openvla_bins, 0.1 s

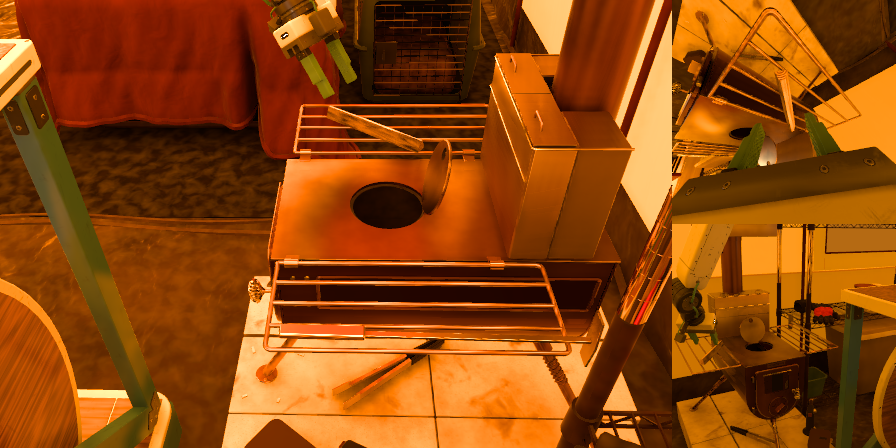R 3 -240 990, 49 83 25, 58 -53 62, 57. Camera 1087, -2 -76 -65

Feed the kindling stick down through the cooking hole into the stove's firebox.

128 128 129 128 129 129 132
